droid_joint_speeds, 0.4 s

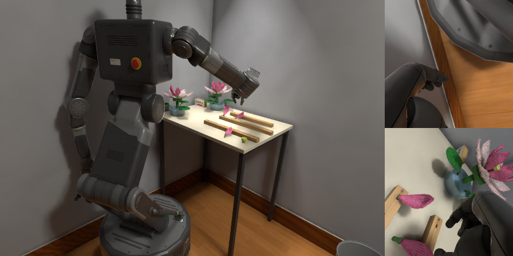R joints 37 47 -30 73 79 -61 -66, 548 -369 874, 24 -12 -96, 49 87 1, 21, tips 15 22 124, 15 72 125, 7 44 74, -10 40 66, -21 39 59. L joints -24 13 -30 32 -13 -13 43, -154 288 416, -67 10 -73, -74 -3 67, 96, tips 15 12 123, 21 -106 124, 4 -106 125, -13 -107 122, -28 -104 102. Torso joints 353. Base. Camera -910 -615 1256, 87 33 -36, 37 -93 3

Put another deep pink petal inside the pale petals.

[0.05, -0.14, 0.01, -0.40, 0.06, 0.05, -0.34, 0.78, 0.000, 0.000, 0.000, 0.000, 0.000, 0.000, 0.000, 0.000, 0.000, 0.000, 0.000, 0.000, 0.000, 0.000, 0.000, 0.00, 0.00, 0.00, 0.00, -0.01, 0.00, 0.00, 0.00, 0.000, 0.000, 0.000, 0.000, 0.000, 0.000, 0.000, 0.000, 0.000, 0.000, 0.000, 0.000, 0.000, 0.000, 0.000, 0.000, 0.000, 0.000, 0.000]
